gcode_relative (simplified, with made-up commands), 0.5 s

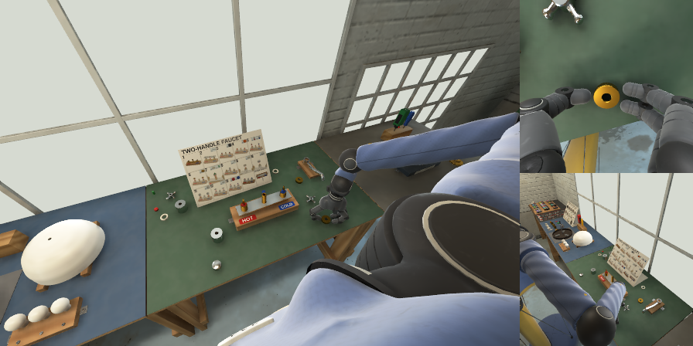R 361 -601 7, 0 1 -100, -60 -80 -1, 47, tips 0 -35 159, 15 34 160, -15 34 160. Base. Camera 119 -57 840, 58 -40 -71, -57 -82 0

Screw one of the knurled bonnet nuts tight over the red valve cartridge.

G91 G1 X0.0 Y0.0 Z0.0 A0.0 B0.0 C0.0 S29.0
M100 (thumb) 0.0 4.7 0.1
M100 (index) 0.0 -6.6 -0.1
M100 (middle) 0.0 -6.6 -0.1
